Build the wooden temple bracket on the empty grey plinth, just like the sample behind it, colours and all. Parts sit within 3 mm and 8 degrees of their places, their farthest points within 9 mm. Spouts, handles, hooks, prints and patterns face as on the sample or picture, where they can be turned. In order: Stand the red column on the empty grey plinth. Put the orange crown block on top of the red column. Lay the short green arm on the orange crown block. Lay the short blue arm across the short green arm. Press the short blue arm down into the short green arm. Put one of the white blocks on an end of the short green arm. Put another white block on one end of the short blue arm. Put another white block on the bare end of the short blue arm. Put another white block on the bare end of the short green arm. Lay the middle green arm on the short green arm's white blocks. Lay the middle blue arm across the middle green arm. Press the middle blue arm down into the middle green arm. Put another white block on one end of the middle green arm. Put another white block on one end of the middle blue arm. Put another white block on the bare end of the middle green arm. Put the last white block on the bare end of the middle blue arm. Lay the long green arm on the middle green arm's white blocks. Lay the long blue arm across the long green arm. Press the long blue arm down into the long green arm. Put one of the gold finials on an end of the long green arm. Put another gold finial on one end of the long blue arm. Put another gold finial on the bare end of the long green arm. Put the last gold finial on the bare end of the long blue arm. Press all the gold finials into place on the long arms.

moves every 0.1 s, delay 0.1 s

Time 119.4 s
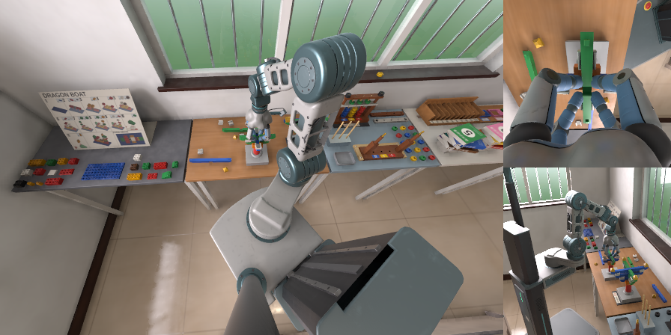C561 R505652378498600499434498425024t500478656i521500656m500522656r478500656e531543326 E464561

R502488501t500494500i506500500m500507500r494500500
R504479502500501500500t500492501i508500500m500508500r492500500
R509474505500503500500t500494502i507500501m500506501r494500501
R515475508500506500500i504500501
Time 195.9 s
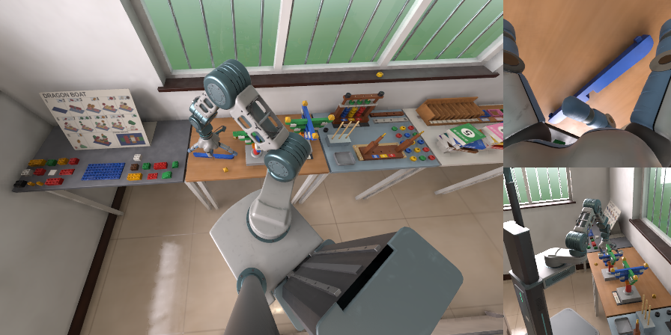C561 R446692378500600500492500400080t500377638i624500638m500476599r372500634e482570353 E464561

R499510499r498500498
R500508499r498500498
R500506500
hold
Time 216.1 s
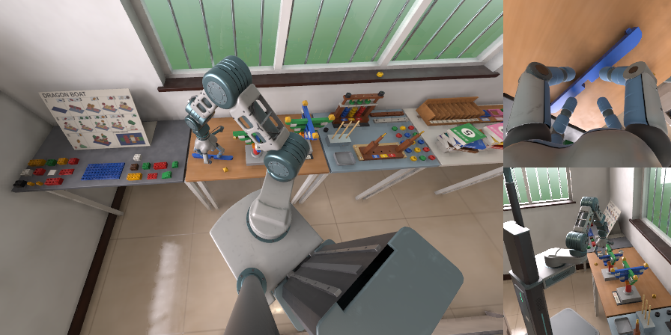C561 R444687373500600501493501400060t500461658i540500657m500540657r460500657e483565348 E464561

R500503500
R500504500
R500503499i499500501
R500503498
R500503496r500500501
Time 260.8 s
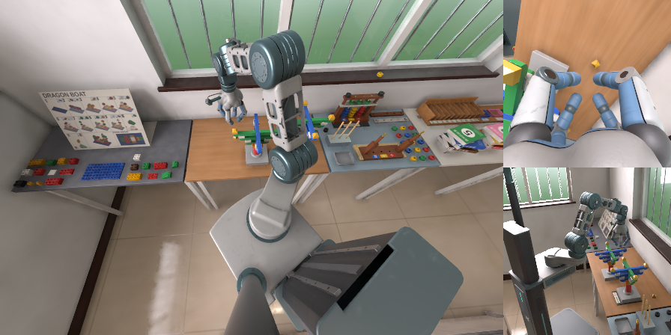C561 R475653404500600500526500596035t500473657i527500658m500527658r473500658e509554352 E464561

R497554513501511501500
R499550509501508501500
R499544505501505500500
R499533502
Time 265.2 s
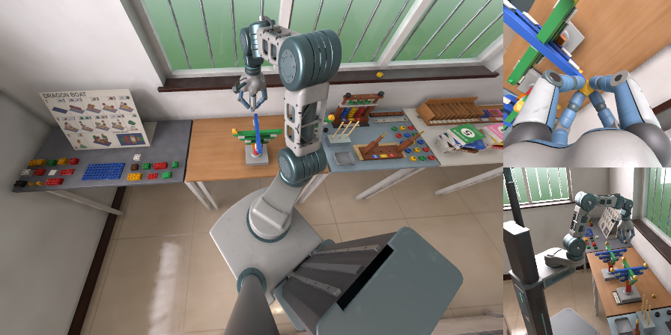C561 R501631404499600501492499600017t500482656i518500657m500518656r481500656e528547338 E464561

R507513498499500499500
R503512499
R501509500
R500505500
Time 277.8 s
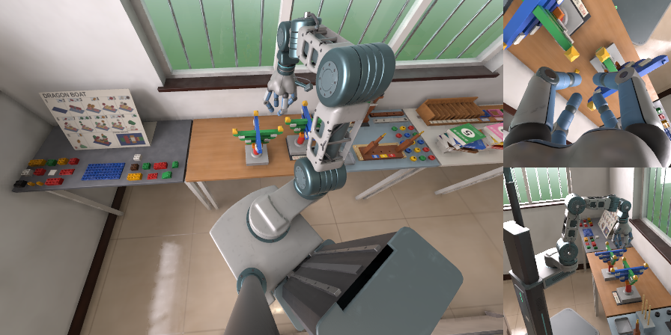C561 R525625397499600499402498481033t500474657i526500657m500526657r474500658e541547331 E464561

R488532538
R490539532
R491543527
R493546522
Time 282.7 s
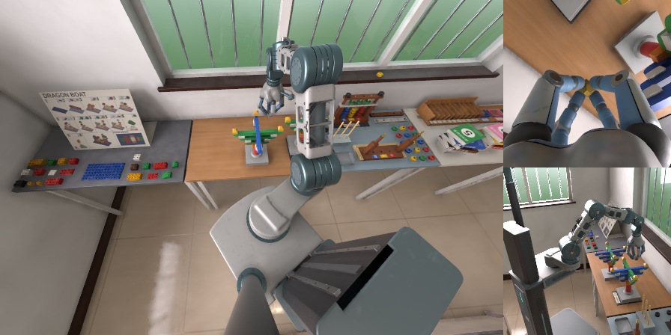C561 R521646414500600501400500490018t500482656i518500657m500519656r482500657e536554346 E464561

R493457470499503500500
R493461466499503500500
R491466461499503500500
R490471457499503500500
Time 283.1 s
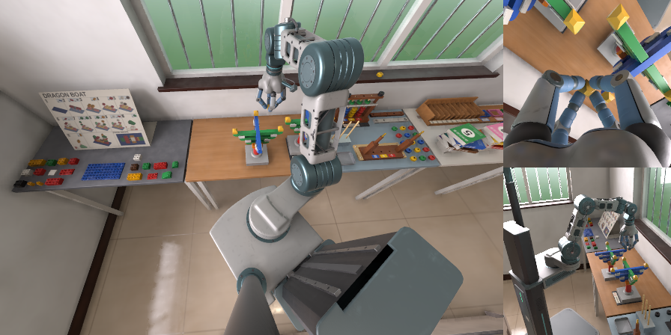C561 R518628401500600501400500496018t500482656i518500657m500519656r482500657e538547330 E464561

R489478453
R488485451
R488493449
R488501448
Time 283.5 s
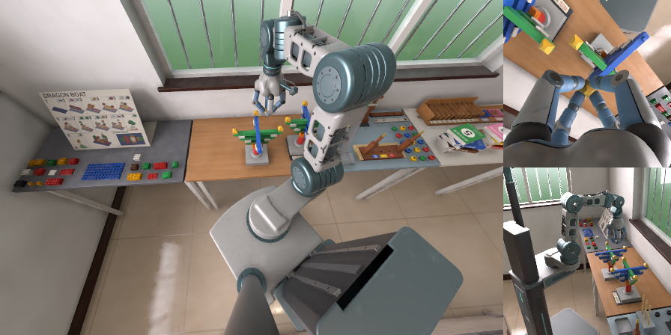C561 R513619381500600501400500498018t500482656i518500657m500519656r482500657e543543313 E464561

R488510449
R488518452499500501500
R490524458
R492527467
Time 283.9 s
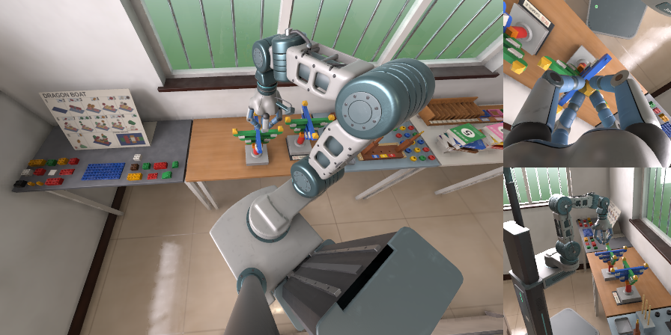C561 R508624361500600501400500498018t500482656i518500657m500519656r482500657e550543302 E464561

R495526478
R497522488
R499517495
R499511498
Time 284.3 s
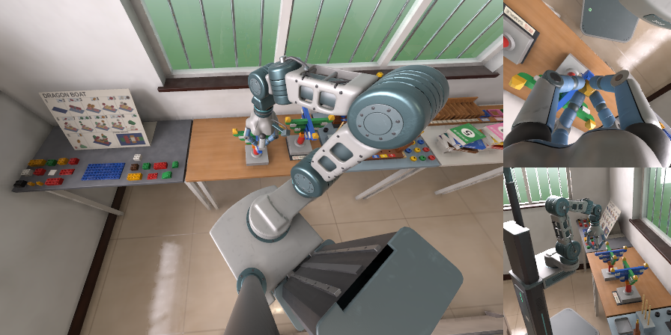C561 R507634352500600500400500498018t500482656i518500657m500519656r482500657e551543301 E464561

R499506500
R500503500
hold
hold
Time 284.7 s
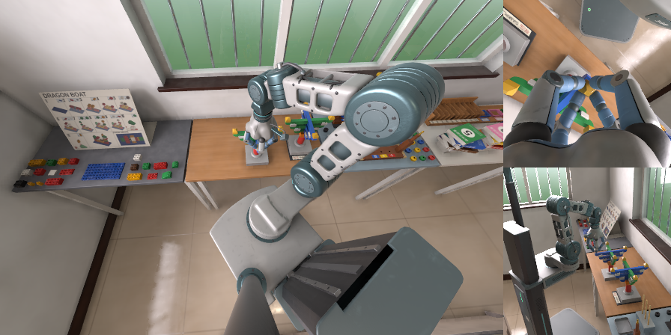C561 R507636352500600500400500498018t500482656i518500657m500519656r482500657e551543302 E464561

R500499500
R500501500500502499500
R500505501499506498500
R500507501499507497500
R500505501
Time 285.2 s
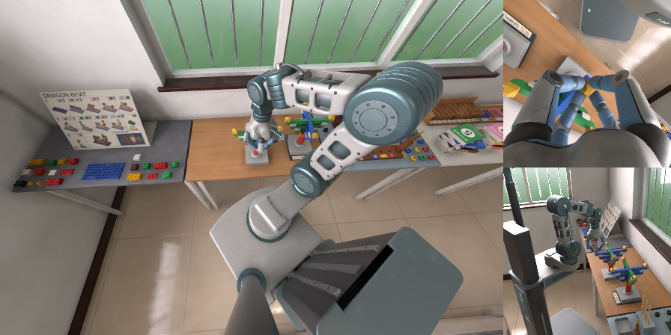C561 R507638352501600499400501503018t500482656i518500657m500519656r482500657e549543304 E464561

hold
R500502499
hold
R500501500
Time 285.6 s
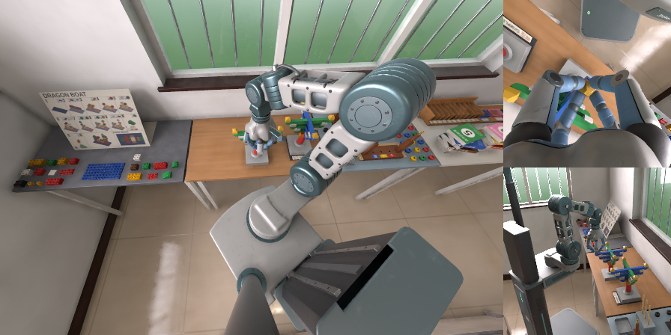C561 R507639352503600499400503505018t500482656i518500657m500519656r482500657e549543304 E464561

hold
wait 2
R500499500t500503498i495500498m500496498r505500498
Rt500499500i501500500m500499500r501500500
R500498500t500498500i502500500m500502500r498500500
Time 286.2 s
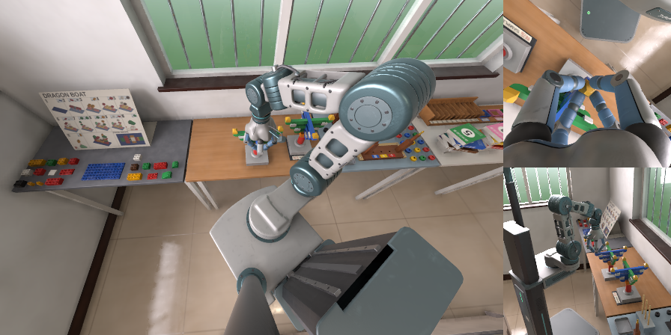C561 R507639352503600499400503505018t500481656i519500657m500519656r482500657e549543304 E464561

R500497500t500496500i504500500m500504500r496500500
R500488500t500489500i510500500m500511500r488500500
R500478501t500478500i522500500m500523500r477500500
R499473507500499500500t500473501i532500500m500532500r468500500
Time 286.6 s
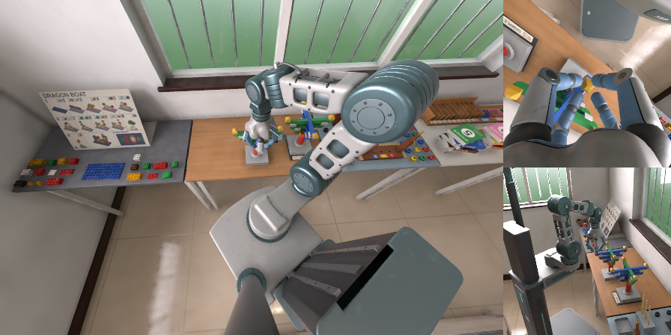C561 R507634352502600499400502505041t500469657i529500657m500529657r470500657e550543303 E464561

R499473516500497501500t500469501i538500500m500538500r463500500
R498480531500495501500t500462500i540500500m500540500r461500500
R497488542500494501500t500459500i540500500m500541500r460500500
R496500545501494501500t500469500i530500500m500531500r469500500
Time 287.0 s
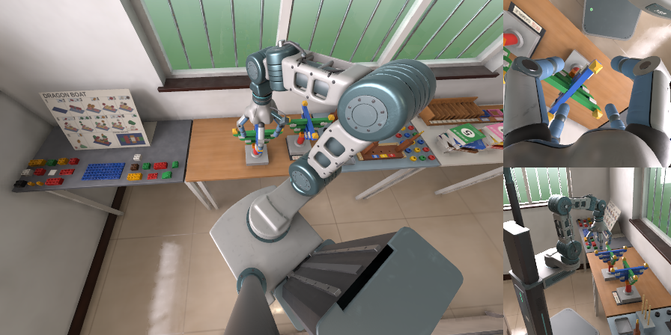C561 R506625364501600499400501498132t500424658i575500658m500575658r426500659e546543307 E464561

R497508540501495501500i519500499m500518499r481500499
R498512528501497500500t500494499i508500499
R498514518501498500500
R499512509e498504509
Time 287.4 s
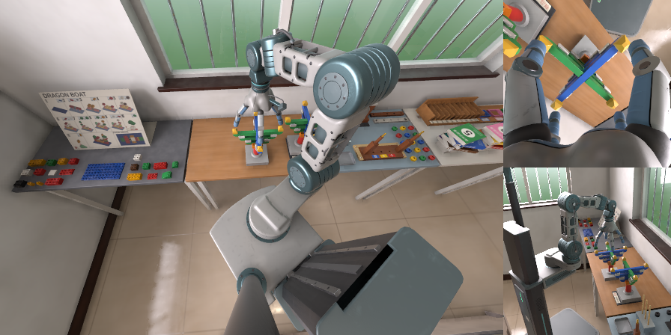C561 R505628376500600499400500493160t500407658i593500657m500593658r407500658e540543316 E464561

R500508503
R501504500
hold
hold
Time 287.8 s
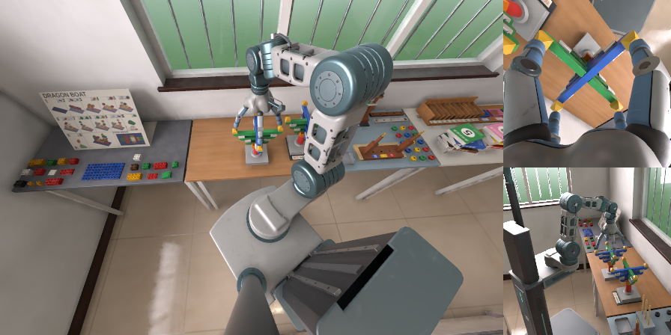C561 R505631378500600500400500493160t500407657i594500657m500593657r407500658e540544318 E464561

hold
Rt500497499i502500499m500502499r498500499
hold
Ri502500499m500502499
Rt500498499i502500499m500502499r498500499
Ri502500499m500502499
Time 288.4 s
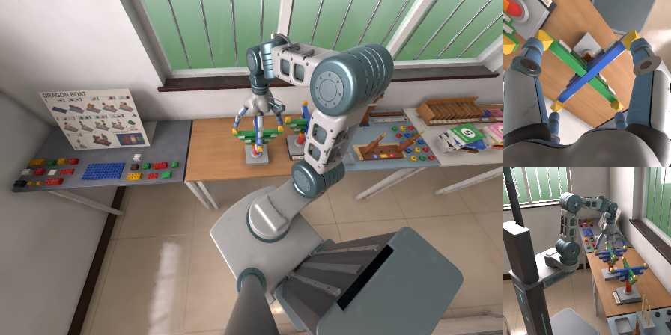C561 R505631378500600500400500493160t500403656i597500656m500596656r404500656e540544318 E464561

Ri502500499m500502499r498500499
Rt500498499
Rr498500499
hold
Rr498500499
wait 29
R500505500i502500499m500502499
R500510500
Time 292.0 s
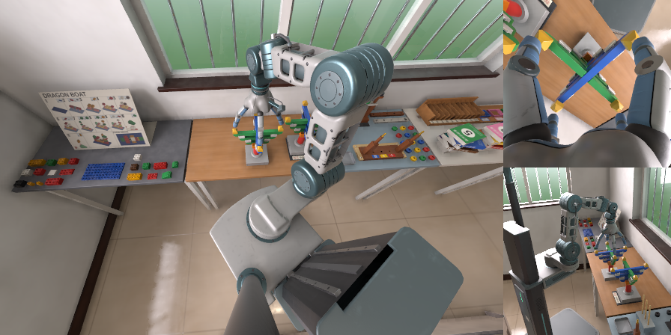C561 R505632378500600500400500493160t500401655i597500656m500597656r401500655e539544319 E464561

R500512500
R500511501m500501500
R500511500
R500513500
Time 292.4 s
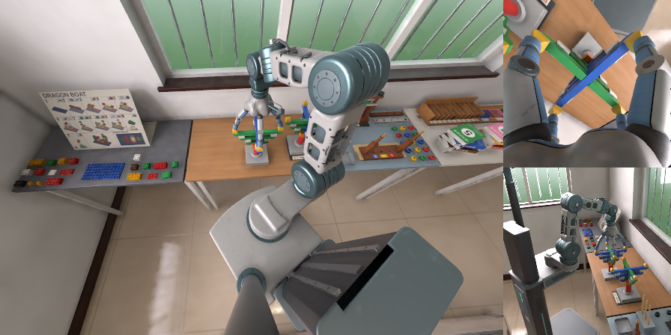C561 R505636378500600500400500493160t500400655i600500654m500600654r400500654e539544320 E464561

R500512499t500502501i498500502r503500502
Rt500504502i496500503m500495503r507500504
R500507499t500505503i495500504m500493504r510500505
R500504500t500507503i492500504m500491504r512500505
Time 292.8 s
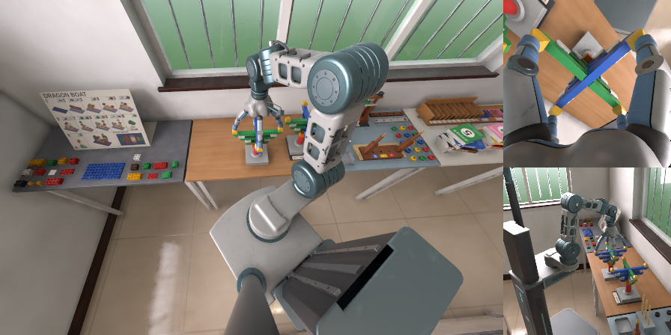C561 R505636378500600501400500493160t500400654i601500655m500601654r399500654e539544320 E464561

R501504499t500507503i494500503m500491504r510500504
R500505498500501500500t500507503i503500498m500496502
R500504498t500504501i505500496m500498500r504500501
Rt500501500m500501499r501500500
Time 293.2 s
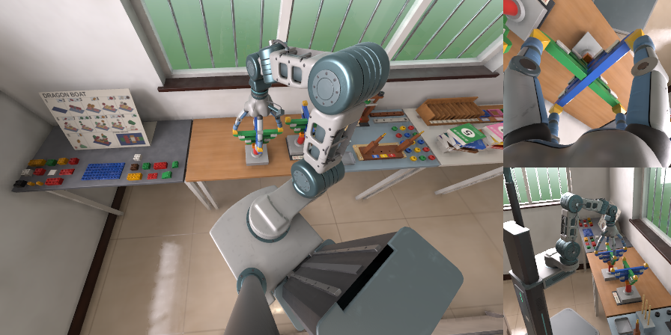C561 R505636378500600501400500494160t500404656i601500655m500598656r404500656e539544319 E464561

R500501499t500498499i505500497m500503498r498500499
R501497499t500493497i500500499m500503498r494500497
R501494499t500489495i496500502m500503498r493500497
R500492500t500494497i494500503m500501500r495500498
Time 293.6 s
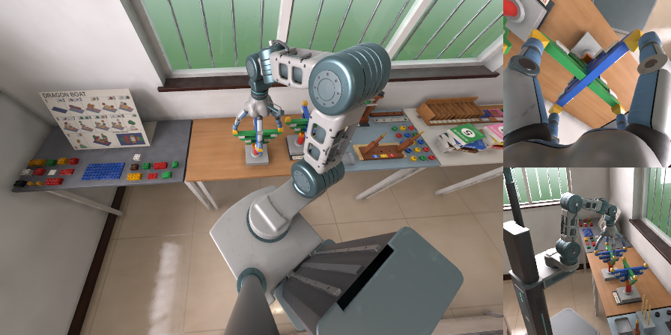C561 R505635377500600501400500494160t500401655i604500652m500600654r402500655e539544319 E464561

Rt500501500m500499501r499500500
R500498500t500504502r502500501
Rm500498501
Rt500502501r502500501
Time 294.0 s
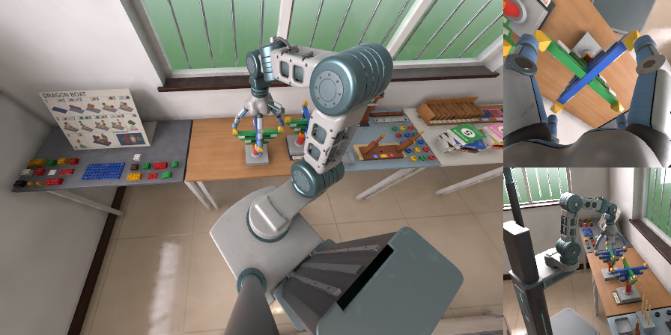C561 R505633377500600500400500494160t500400654i599500654m500600654r399500654e539544318 E464561

hold
R500502501
R500504501
R500504501
R500502500500499499500
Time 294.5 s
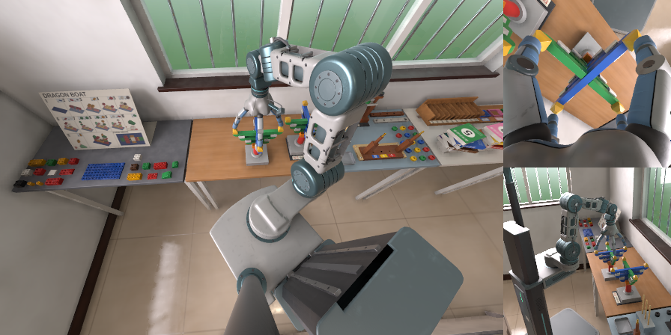C561 R505634378500600500400500494160t500401655i599500655m500599655r401500655e539544319 E464561

R500504500
R500508500
R500510500
R500510500i499500501m500499501
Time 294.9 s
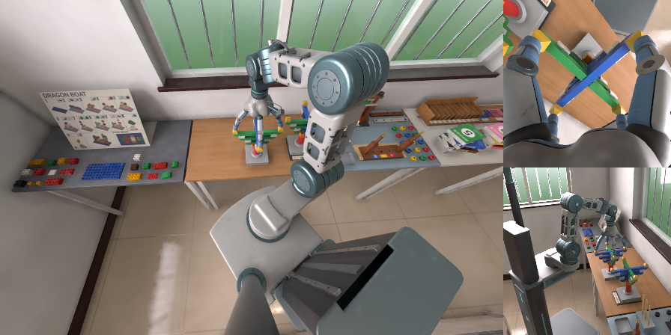C561 R505636378501600500400501493160t500401655i600500654m500600654r401500655e539544320 E464561

R500510500t500501501i498500502m500497502
R500509500499500500500i496500503m500496502r502500501
R500506500t500502502i494500503m500495502r503500501
R500504500t500503502i493500503m500494502
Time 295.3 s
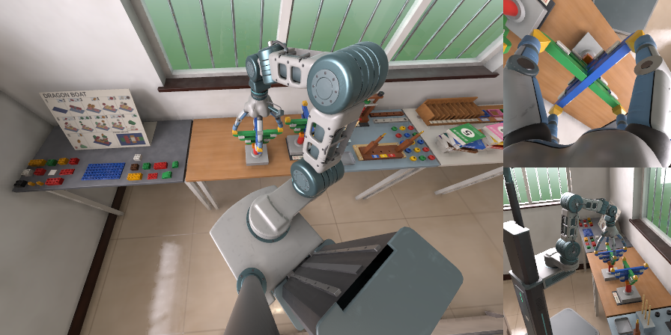C561 R505636378500600500400500493160t500400655i600500655m500600655r400500655e538544320 E464561

R500503499t500503502i496500501m500494502r504500501
Ri498500500r504500502
Rt500503501i499500500m500494503r505500503
R500503499t500503500m500495503
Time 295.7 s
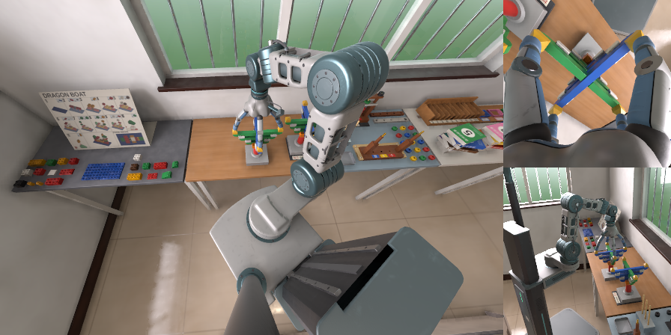C561 R505636378500600500400500493160t500401656i599500655m500598655r401500655e538544320 E464561

R500500499t500500498r505500503
R500496499m500496503r504500503
R500494500m500497502r503500502
R500493500t500500501m500501499r499500499
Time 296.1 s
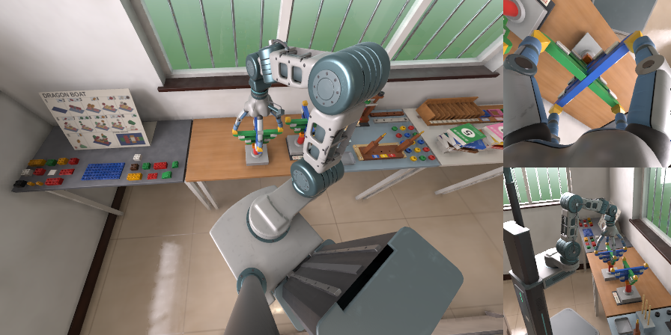C561 R505635377500600500400500493160t500401654i598500655m500595657r404500657e539544319 E464561

R500495500t500500501i501500500m500503498r497500498
Rm500504498
hold
hold
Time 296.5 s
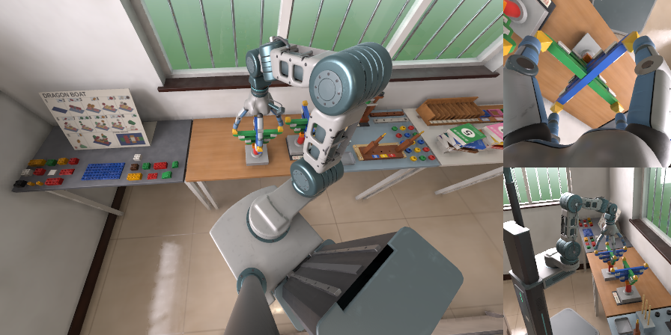C561 R505633377500600500400500493160t500401655i599500655m500598656r402500656e539544319 E464561

R500491500r499500499
R500481500
R500474500
R500472500
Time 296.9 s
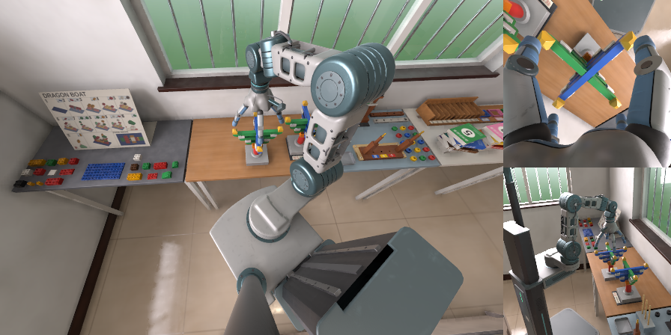C561 R505627377500600500400500493160t500401655i599500655m500599655r402500655e540543317 E464561

R500473500
R499476500
R499481500
R500487500
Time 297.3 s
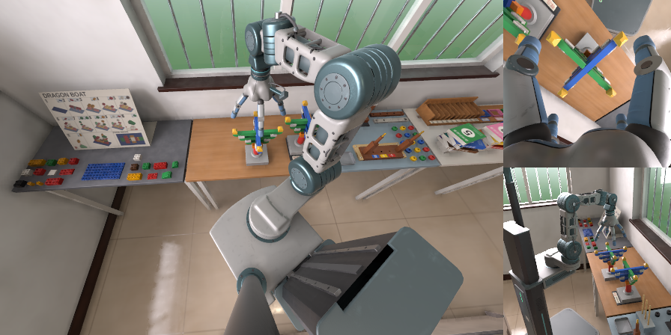C561 R505616377500600500400500493160t500401655i599500655m500599655r401500655e541543315 E464561

R500493500
hold
hold
hold
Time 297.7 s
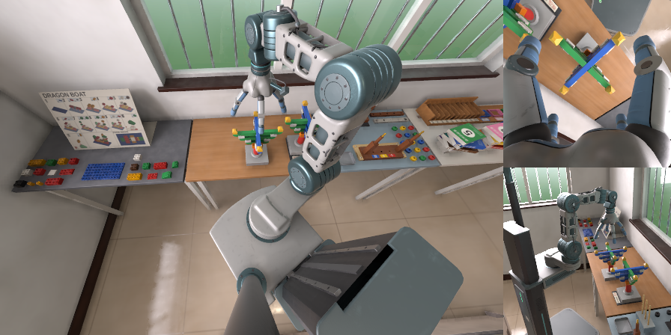C561 R505614377500600500400500493160t500401655i599500655m500599655r401500655e541543315 E464561

hold
hold
hold
hold
